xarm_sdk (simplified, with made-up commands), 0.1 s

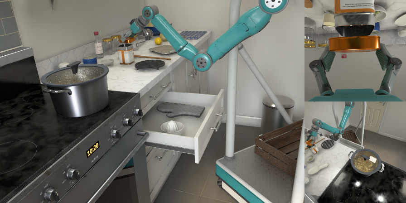R 802 -632 1069, 44 -63 -64, 82 58 0, 81. Camera 1402 973 1385, -38 -83 -40, -89 45 -8
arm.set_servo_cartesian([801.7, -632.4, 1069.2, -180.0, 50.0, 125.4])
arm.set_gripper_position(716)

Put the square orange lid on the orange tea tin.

arm.set_servo_cartesian([808.7, -640.4, 1059.3, -180.0, 50.0, 125.4])
arm.set_gripper_position(631)
